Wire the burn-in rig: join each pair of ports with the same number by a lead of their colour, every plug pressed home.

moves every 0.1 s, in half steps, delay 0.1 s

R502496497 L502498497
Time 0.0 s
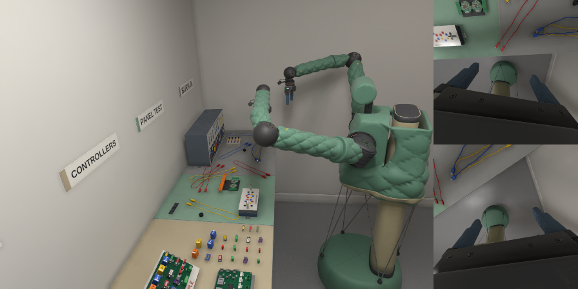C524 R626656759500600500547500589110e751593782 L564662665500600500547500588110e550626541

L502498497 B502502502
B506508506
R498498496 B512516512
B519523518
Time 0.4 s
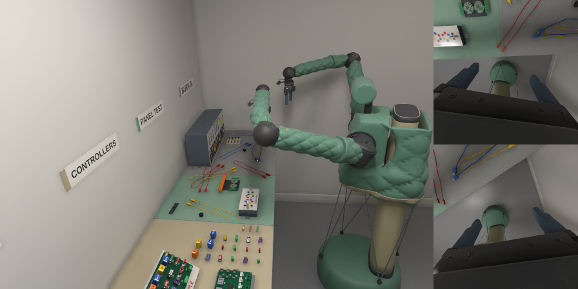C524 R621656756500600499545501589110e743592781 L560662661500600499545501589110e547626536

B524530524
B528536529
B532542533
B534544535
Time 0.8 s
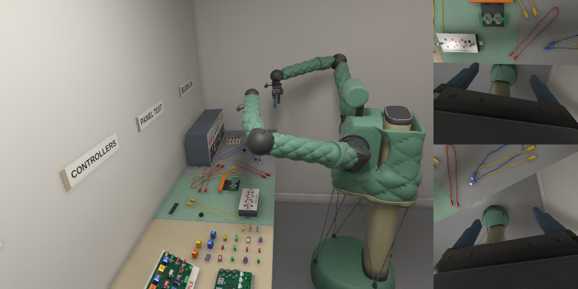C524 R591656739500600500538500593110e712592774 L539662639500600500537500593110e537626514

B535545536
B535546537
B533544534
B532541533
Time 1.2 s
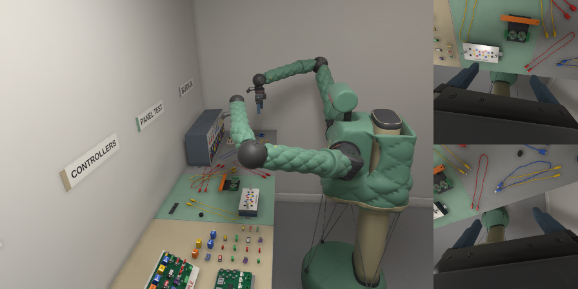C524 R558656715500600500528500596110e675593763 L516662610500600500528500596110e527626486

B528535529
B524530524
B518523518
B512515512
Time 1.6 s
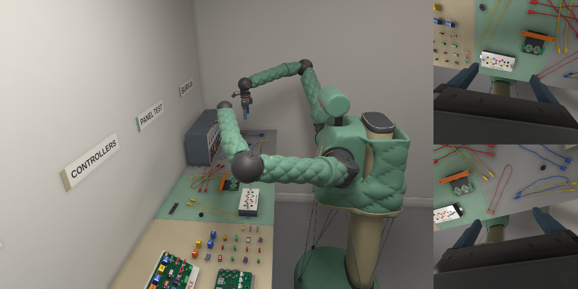C524 R536655696500600500521500598110e650593753 L502662588500600500521500598110e522626466

hold
hold
hold
hold
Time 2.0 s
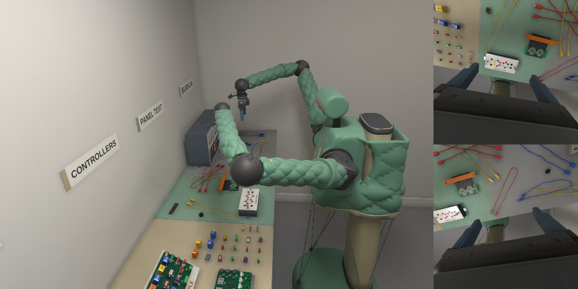C524 R534655695500600500520500598110e647593752 L501662587500600500520500598110e522626464

hold
hold
hold
hold
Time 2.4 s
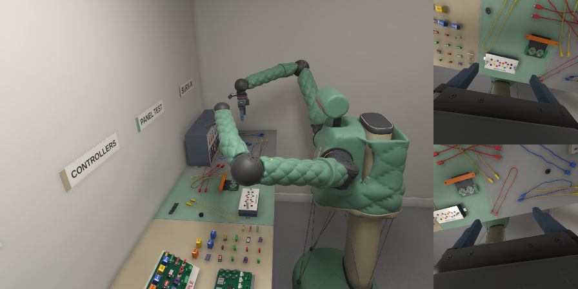C524 R533656694500600500520500598110e646593752 L500662586500600500520500598110e522626463

hold
hold
hold
hold
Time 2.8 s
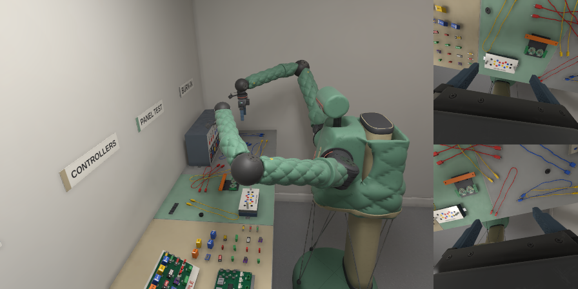C524 R534656695500600500520500598110e647593752 L501662587500600500520500598110e521626464

R502496494497502501500
R501496491494506501500
R502496489491512503500e496498499
R502494487485516504500e501498498
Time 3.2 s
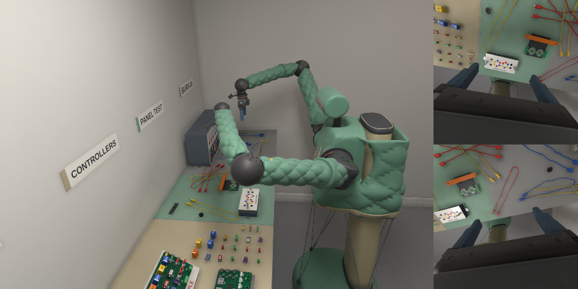C524 R533656693499600496524504597110e648593752 L500662587500600500520500598110e521626464

R502492482481522504500e504500501
R497490479477526506500e506504502
R495486475472532505500e511502502
R495482472465538505500e515506506
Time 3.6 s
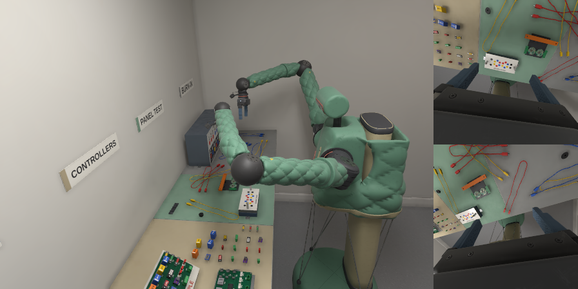C524 R533654690493598479542522588110e652594753 L501662587500600500520500598110e522626464

R492476473461542505500e519508508
R488468475457546503500e520512509
R485460475451552501500e523514508
R480454479445556499500e528514509
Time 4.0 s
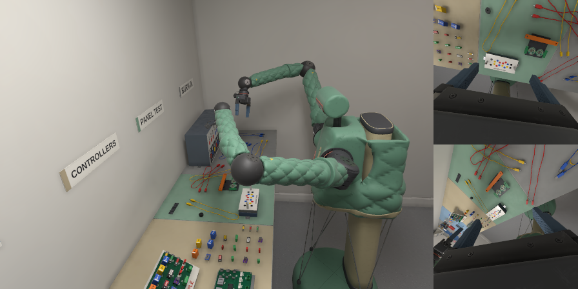C524 R530648685480587454567546558110e660597755 L501662587500600500520500598110e521626464

R477444487440560496500e529516510
R473434497435564492500e530522513
R467426509427566490500e532526514
R464424524424566487500e530526513
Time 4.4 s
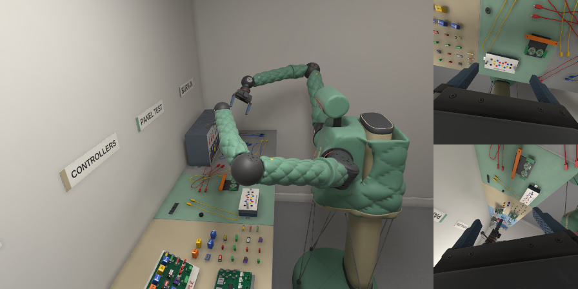C524 R524635684457561433583555497110e669601757 L501662587500600500520500598110e522626464

R462420542416570482500e533532515
R462420559411568478500e532534517
R465424577406566478500e529538517
R467432599399566475500e531542519
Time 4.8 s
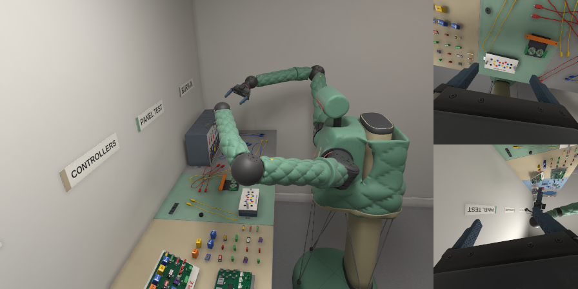C524 R515619697429525434570518431110e679608760 L501662587500600500520500598110e522626464

R472444616393566473500
R478462632388564473500
R485484644385562470500
R496508645385556473500
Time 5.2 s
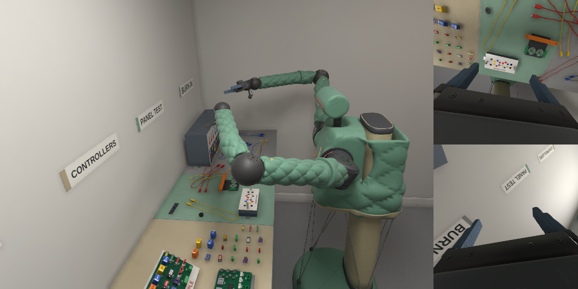C524 R510612725406500465528441424110e687617763 L501662587500600500520500598110e522626464

R508518628396550478500
R522516604413544482500
R533506576431536487500
R540504558442532490500e523518501
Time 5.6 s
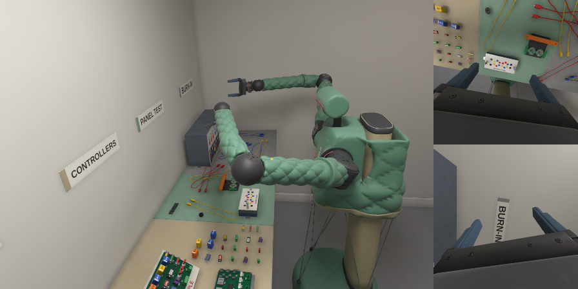C524 R514616749400500497500403474110e695624764 L500662587500600500520500598110e522626463

R541510554442530490500e521520502
R542516552445530489500e519518501
R544524549445528489500e519520501
R546528543446528490500
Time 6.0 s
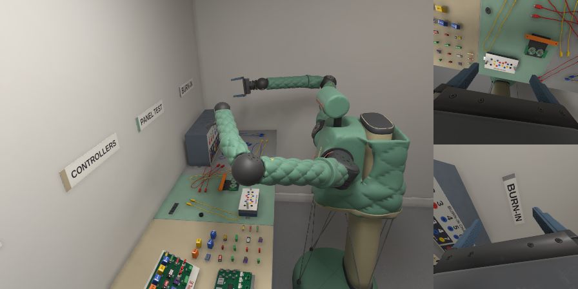C524 R522620761402511517492402517110e702628763 L501662587500600500520500598110e522626463

R546536536446528490500e517524504
R543542529446526490500e510528507
R544552525442526490500e509532508
R541560521441526487500e503532509
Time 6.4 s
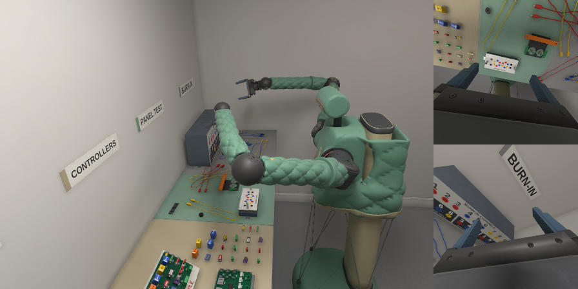C524 R532630768408527527493418557110e707633762 L501662587500600500520500598110e521626463

R539568514442526485500e498536513
R537572506442528485500e494540515
R537572499444526484500e490538515
R536568490448524484500e491534513
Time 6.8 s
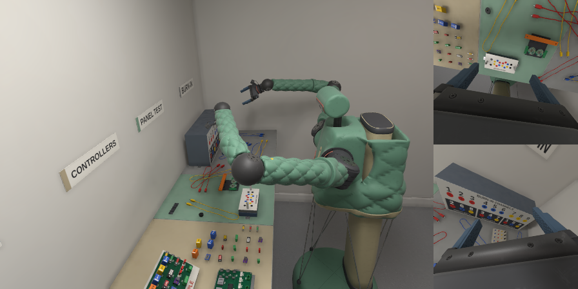C524 R539645771417548528500450586110e709639764 L501662587500600500520500598110e521626463

R533560486452522485500e488532514
R531554482458520484500e485530514
R530548481462518484500e485530514
R525540481468516486500e487526513
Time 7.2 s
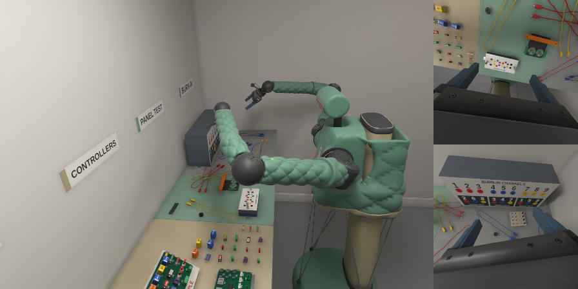C524 R546658768427565522510479597110e710644765 L501662587500600500520500598110e521626463

R523534480473514487500e484526513
R522528481476510489500e486520510
R518520483480508491500e487514508
R513514487486506493500e486516510
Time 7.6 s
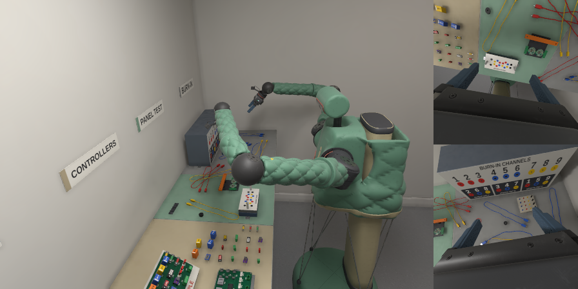C524 R550665764434574515518496598110e710647766 L501662587500600500520500598110e521626463

R509510490492506494500
R507504493495504497500
hold
hold
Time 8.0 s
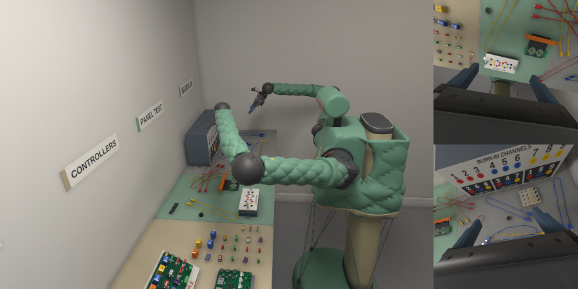C524 R551667763437577513520500598110e709648766 L500662587500600500520500598110e521626463

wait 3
R502494497
R503492495
hold
hold
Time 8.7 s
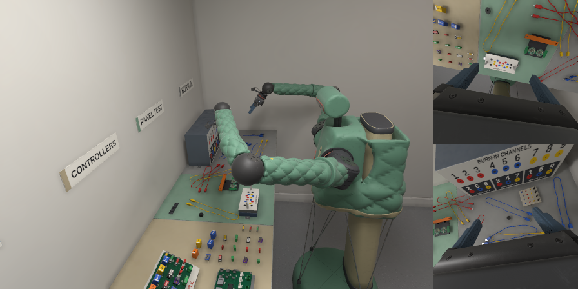C524 R551666763437577513520500598110e709648766 L501662587500600500520500598110e521626463

R501498498500500500460 L502498494
R494510498502500501460 L503500481
R486526500501500503460 L505504460
R470550501501498506460 L509510429
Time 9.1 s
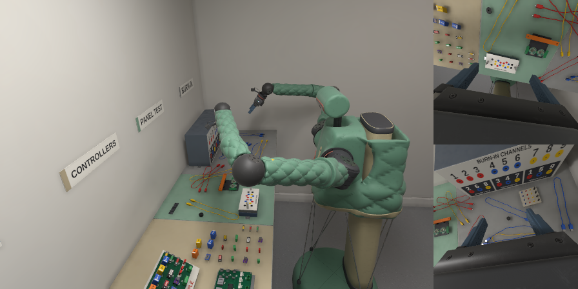C524 R549669763436576513520500598066e708648766 L501663583500600500520500598110e523628460

R459568504503498507460 L511516406e538528426
R455578506503500507479 L511518391e547534416
R457578507500500507500 L512518385e555538412
R464564507501500506500 L513518388e556542417
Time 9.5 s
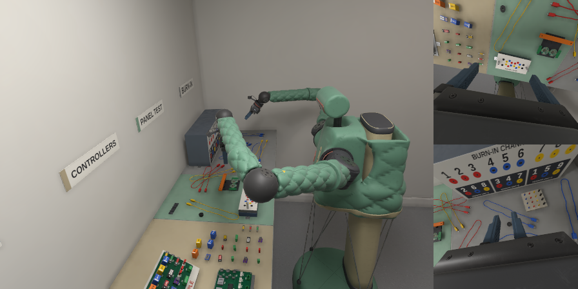C524 R540685765433573513519500598024e703652769 L503667561500600500520500598110e534635441

R471552504501500506500 L513516388e559544419
R479534503 L511518387e564544423
R490518500 L511518384e570544424
R497506498502500501500 L512518385
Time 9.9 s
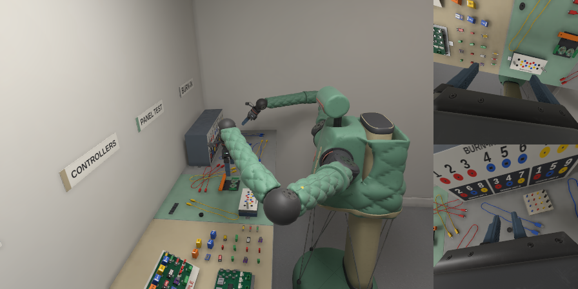C524 R535694766431571513519500598024e699654771 L505671538500600500520500598110e549644423

L512518385
L512520385
L511518387
L510518389
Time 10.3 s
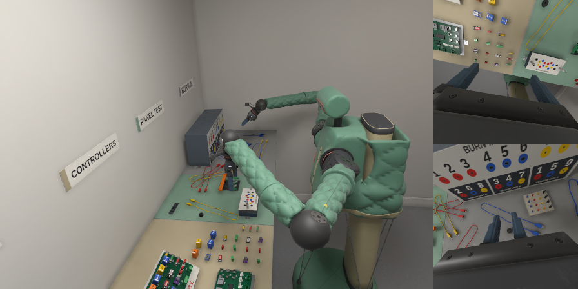C524 R535694766431571514519500598024e699654771 L507675514500600500520500598110e566656409

L511518387
L512518385
L513518388
L512520390
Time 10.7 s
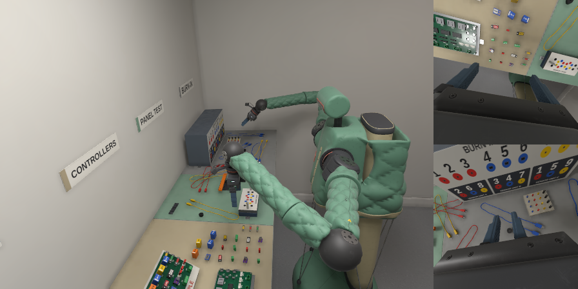C524 R535694766431571514519500598024e699654771 L509680491500600500520500598110e585666399

L511520387
L511518387
L511518387
Re492508504 L512516390e568536485
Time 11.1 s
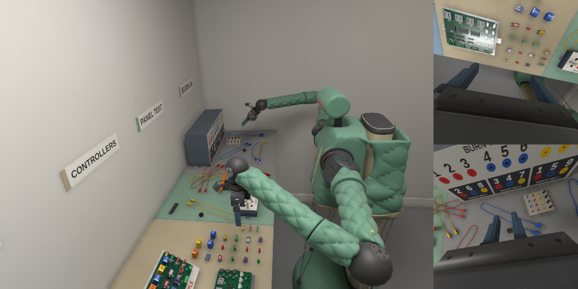C524 R535694766431571514519500598024e698655771 L511684467500600500520500598110e603674393

L512518390e564536488
L511518391e559532491
L511518399e552526494
L510512417e538520497
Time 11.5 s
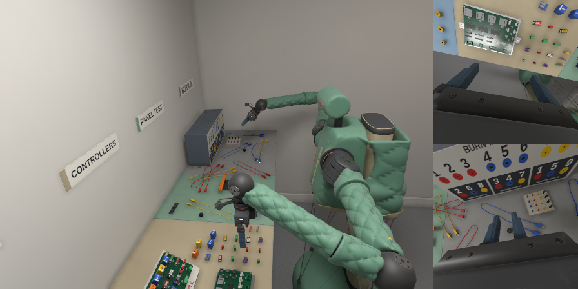C524 R535694766431571514519500598024e698655772 L513688444500600500520500598110e617681391

L508508435e528516497
L506506456
L504502476
L502500489
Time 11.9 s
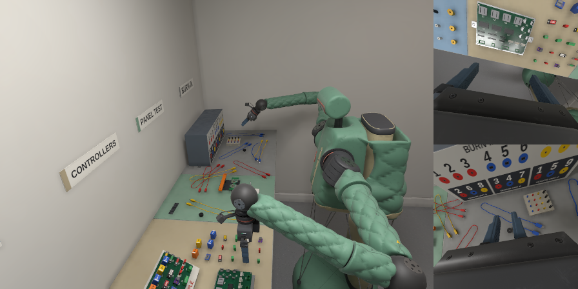C524 R535694766431571514519500598024e698656772 L514690434500600500520500598110e622684391

hold
hold
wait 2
L504496501
R503500502 L504494501
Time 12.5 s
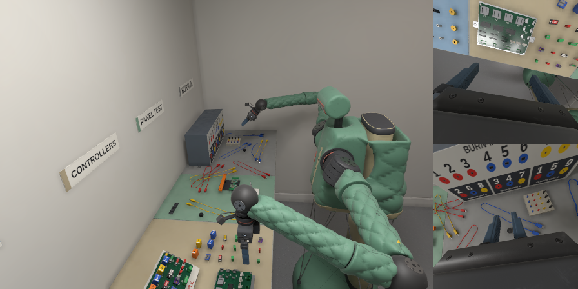C524 R535694766431571514519500598024e698656772 L514690433500600500520500598110e622684391

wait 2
R502498501
hold
R503500499500500500520
R503508499499500494500
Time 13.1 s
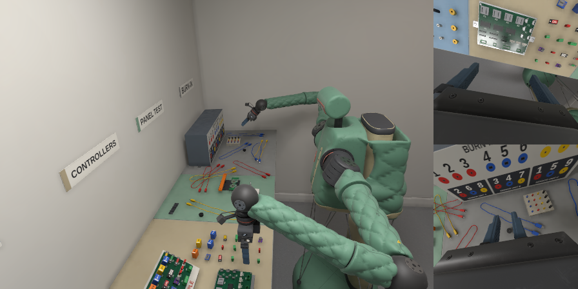C524 R535694766431571514519500598024e698656772 L514690433500600500520500598110e622684391

R502520497498500489500
R501542496495500479500
R503562495494500469500
R504572493493500464500
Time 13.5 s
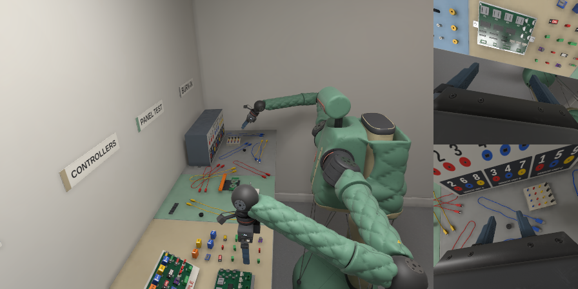C524 R535703765442581511519500598044e692659774 L514690433500600500520500598110e622684391

R506572492493500464500
R504572493493500464500
R506572492493500464500
R506574492493500464500
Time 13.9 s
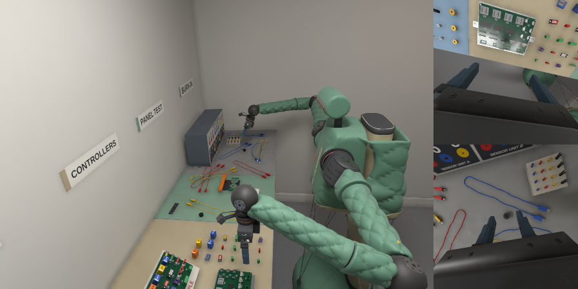C524 R535719764465593507519500598044e680670778 L514690433500600500520500598110e622684391

R504572493495500468500
R505566496497502476500
R504556498497502486500
R504536498499500494500
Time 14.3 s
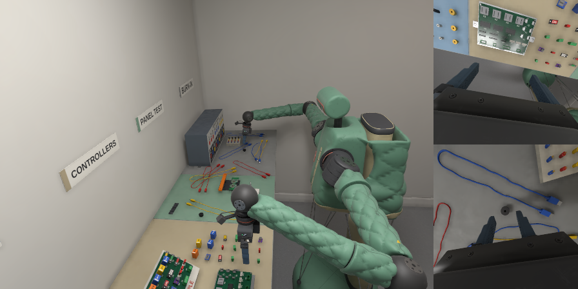C524 R536734763482598503520500598044e671678779 L514690433500600500520500598110e622684391

R503522499
R503510499
hold
hold
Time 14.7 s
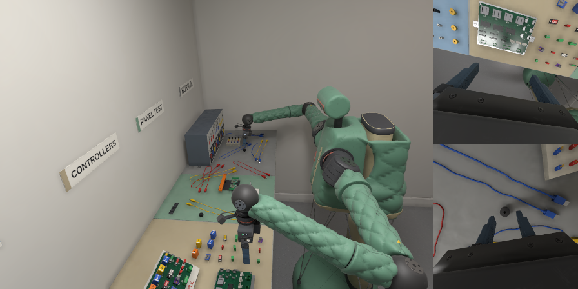C524 R536737762483598503519500598044e670679779 L514690433500600500520500598110e622684391

hold
R500510500
R499522497
R499532494
R499536494
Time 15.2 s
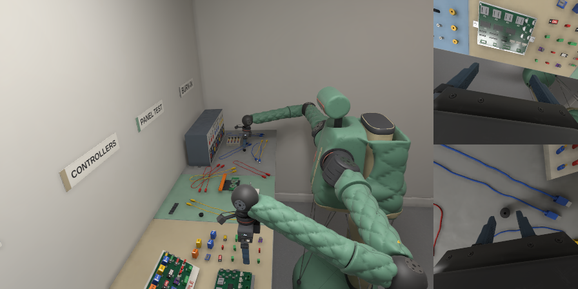C524 R536740762483598504519500598044e670680779 L514690433500600500520500598110e622684391

R499536497
R502530501
R503522499
R503514499
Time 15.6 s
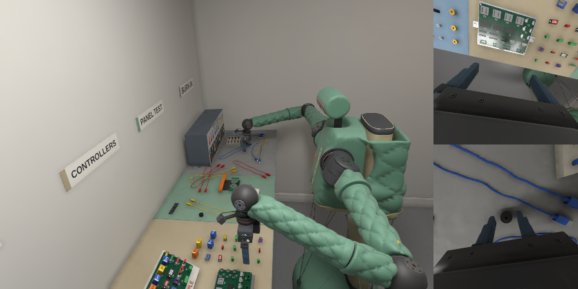C524 R535748762483598504520500598044e669682779 L514690433500600500520500598110e622684391

hold
hold
R502498501500500500460
R502498501500500500460
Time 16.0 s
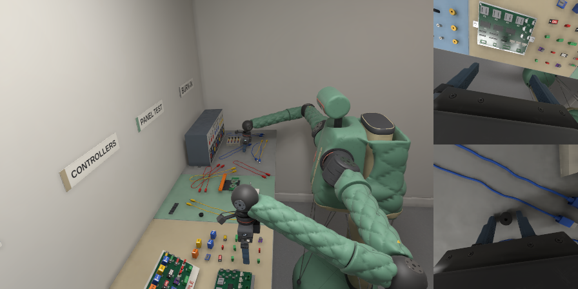C524 R535749761483598504520500598044e669682779 L514690433500600500520500598110e622684391

R503498499500500500460
R501498498500500500468
hold
hold
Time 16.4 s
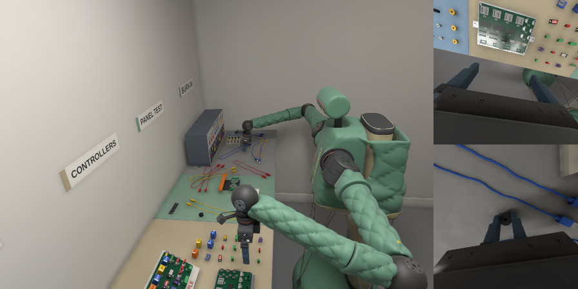C524 R535749761483599504520500598023e669682779 L514690433500600500520500598110e622684391

hold
hold
R502480501
R502460501
R503434499
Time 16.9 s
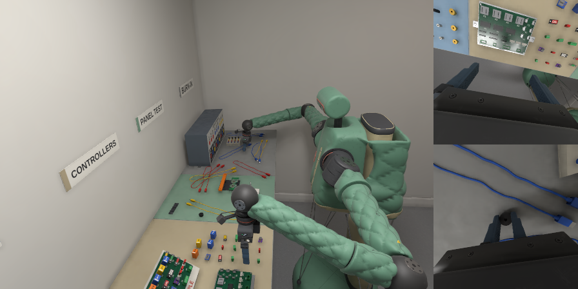C524 R535746761483598503520500598023e669682779 L514690433500600500520500598110e622684391

R504414498
R503402492
R503408478
R505430446
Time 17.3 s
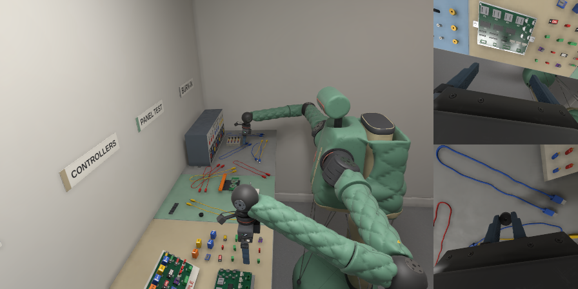C524 R535727759483598504520500598023e669679779 L514690433500600500520500598110e622684391

R508456414e476510503
R510480393
R510492389
R512500382
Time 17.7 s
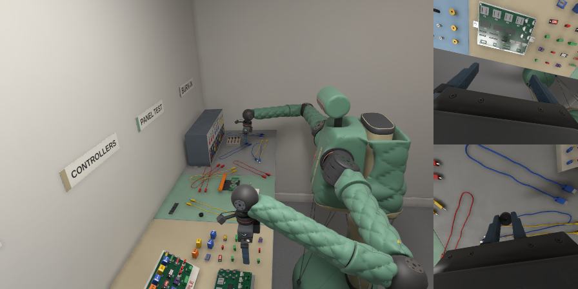C524 R537722738483598504520499598023e664682780 L514690433500600500520500598110e622684391

R510498386
R511498387
R511498387
R510498389
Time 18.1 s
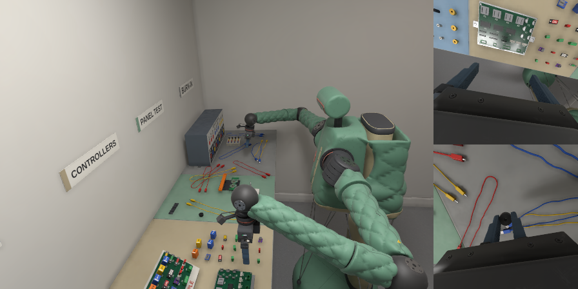C524 R539722714483598504520499598023e652690779 L514690433500600500520500598110e622684391

R510500386
R511500384
R512498385e399550478
R510498389e395546473
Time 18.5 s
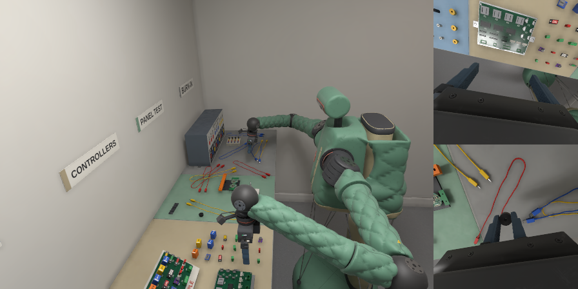C524 R541722690483598504520499598023e633701776 L514690433500600500520500598110e622684391

R511498387e389530468
R511498387e385510466
R512498385e384488465
R511498387e385466466
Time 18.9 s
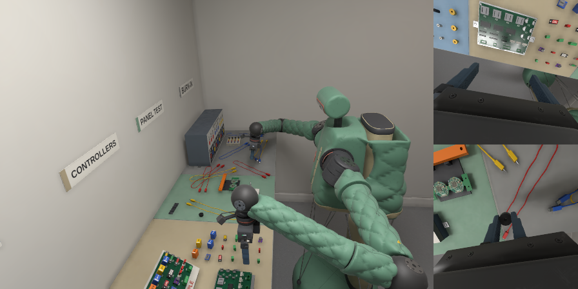C524 R542722665483598504520499598023e610704769 L514690433500600500520500598110e622684391

R511498387e379452457
R510498389e377454446
R511506391e382466439
R511526409e407498444 L503494502
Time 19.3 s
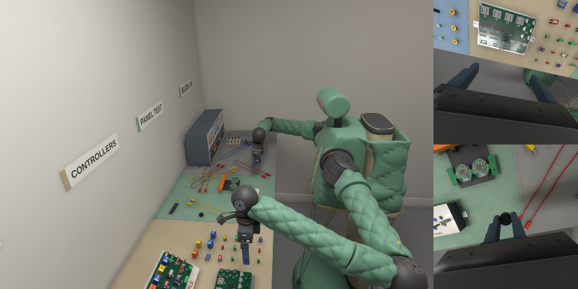C524 R544723641483598504520499598023e584694758 L514690433500600500520500598110e622684391

R509550433
R506566463
R503572488
R503564499
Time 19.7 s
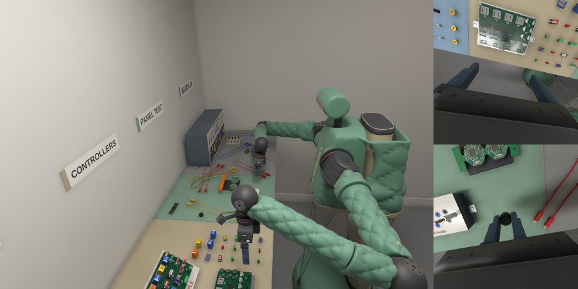C524 R545736632483599504520499598023e577702752 L514690433500600500520500598110e622684391

R503556502
R502546501
R502540501
R502528501
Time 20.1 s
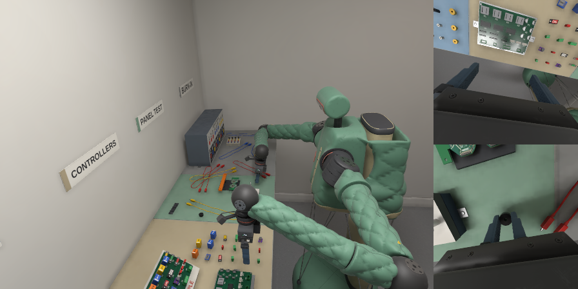C524 R545747632483599504520500598023e580708752 L514690433500600500520500598110e623684391

R503518502
R502508501
R502502501500500500511
R502498501
